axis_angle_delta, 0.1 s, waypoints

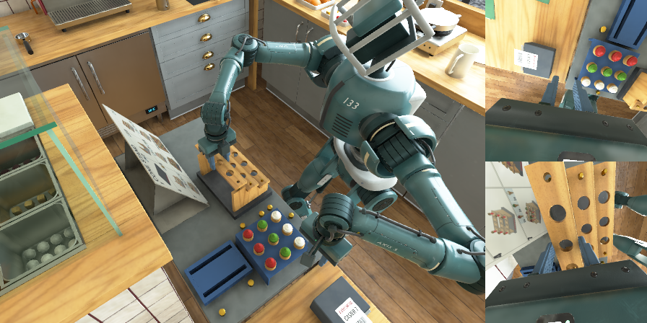R 500 0 178, 0 0 -100, -91 -41 0, 45. L 328 390 217, 1 0 -100, 41 -91 0, 29. Base. Camera 574 653 966, -14 -62 -77, -97 24 -1

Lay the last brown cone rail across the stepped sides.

right position: 0.0 -0.1 -1.2; gripper: 3.5
left position: -0.1 0.0 0.1; rotation: 0.00 1.00 -0.01 0.5
base: 0.0 0.0 0.0
